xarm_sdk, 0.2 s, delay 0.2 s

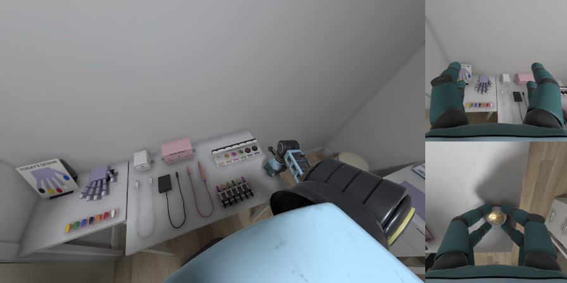R 261 -527 820, 0 0 -100, -24 -97 0, 15, tips 18 -14 132, 19 16 131, -19 16 131, -19 -16 131. L 437 317 1331, 88 -31 -37, -27 -95 14, 112, tips 19 66 131, 19 -66 131, -19 -66 131, -19 66 131. Base. Head -33 50. Camera 116 -42 1535, 54 -35 -76, -54 -84 0
right.set_servo_cartesian([260.7, -527.4, 819.5, -179.9, 0.0, -13.7])
right.set_gripper_position(111)
right.move_thumb(18.4, -14.5, 131.7)
right.move_index(18.6, 16.4, 131.5)
right.move_middle(-18.6, 16.5, 131.3)
right.move_ring(-18.6, -16.0, 131.2)
left.set_servo_cartesian([436.5, 316.6, 1331.0, 158.7, -66.8, 3.6])
left.set_gripper_position(850)
left.move_thumb(18.6, 66.1, 131.0)
left.move_index(18.6, -66.1, 131.0)
left.move_middle(-18.6, -66.1, 131.0)
left.move_ring(-18.6, 66.2, 131.0)
base.move(0.0, 0.0, 0.0)
head.move(-32.6, 49.8)

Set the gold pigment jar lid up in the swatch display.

right.set_servo_cartesian([260.6, -527.5, 819.1, -179.9, 0.0, -13.7])
right.set_gripper_position(0)
right.move_thumb(18.4, -10.8, 130.5)
right.move_index(18.6, 12.2, 130.6)
right.move_middle(-18.6, 12.1, 130.3)
right.move_ring(-18.6, -11.9, 131.1)
base.move(0.0, 0.1, 0.0)
